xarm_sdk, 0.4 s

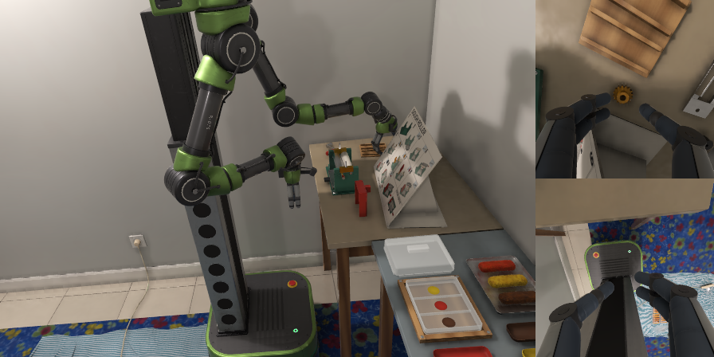R 203 -78 874, -1 -4 -100, 0 -100 4, 28, tips 0 -24 146, 12 22 147, -12 22 147. L 612 272 855, 0 0 -100, 97 25 0, 39, tips 0 29 145, 12 -27 146, -12 -27 146. Base. Camera 205 -1260 1659, -6 86 -50, 99 0 -12
right.set_servo_cartesian([202.8, -78.4, 874.3, 178.0, 0.5, -0.2])
right.set_gripper_position(192)
right.move_thumb(0.0, -23.5, 145.8)
right.move_index(11.5, 21.8, 146.8)
right.move_middle(-11.5, 22.3, 146.9)
left.set_servo_cartesian([612.4, 271.9, 855.1, 179.8, 0.2, 104.4])
left.set_gripper_position(260)
left.move_thumb(0.0, 28.6, 145.1)
left.move_index(11.5, -27.0, 146.3)
left.move_middle(-11.5, -27.2, 146.0)
base.move(0.0, 0.0, 0.0)

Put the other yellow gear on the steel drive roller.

right.set_servo_cartesian([202.8, -78.5, 874.3, 177.9, 0.5, -0.2])
right.set_gripper_position(193)
right.move_thumb(0.0, -23.3, 145.8)
right.move_index(11.5, 21.9, 146.8)
right.move_middle(-11.5, 22.4, 146.8)
left.set_servo_cartesian([610.2, 273.1, 831.5, 179.8, 0.4, 104.5])
left.set_gripper_position(261)
left.move_index(11.5, -26.5, 146.3)
left.move_middle(-11.5, -26.5, 145.9)
base.move(0.0, 0.2, 0.0)
